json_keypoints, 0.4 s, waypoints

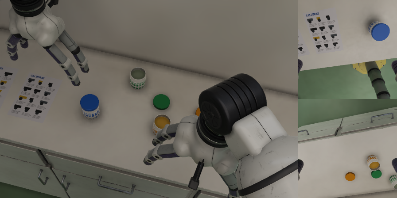R 571 0 324, 0 0 -100, -33 94 0, 202, tips 30 -117 235, 29 116 235, -29 116 235, -29 -116 235. L 540 581 267, 0 0 -100, 34 -94 0, 202, tips 29 117 235, 29 -117 234, -29 -117 234, -29 117 234. Camera 263 -55 1110, 41 31 -86, 68 -73 6
{"right": {"points": [571.4, -0.4, 444.3, 608.5, -104.8, 324.2, 534.3, 104.2, 324.4], "thumb": [29.5, -116.6, 234.7], "index": [29.5, 116.3, 234.7], "middle": [-29.5, 116.3, 234.7], "ring": [-29.5, -116.3, 234.7]}, "left": {"points": [539.9, 581.2, 387.1, 577.0, 476.8, 267.1, 502.7, 685.6, 267.1], "thumb": [29.5, 116.9, 234.5], "index": [29.5, -116.9, 234.5], "middle": [-29.5, -116.9, 234.5], "ring": [-29.5, 116.9, 234.5]}}

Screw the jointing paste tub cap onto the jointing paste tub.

{"right": {"points": [571.4, -0.4, 444.3, 605.5, -96.3, 324.2, 537.3, 95.7, 324.4], "thumb": [29.5, -104.6, 234.7], "index": [29.5, 104.3, 234.7], "middle": [-29.5, 104.3, 234.7], "ring": [-29.5, -104.3, 234.7]}, "left": {"points": [533.3, 581.3, 384.0, 567.9, 484.6, 264.5, 509.6, 680.4, 263.8], "thumb": [29.5, 104.9, 234.5], "index": [29.5, -104.9, 234.5], "middle": [-29.5, -104.9, 234.5], "ring": [-29.5, 104.9, 234.5]}}
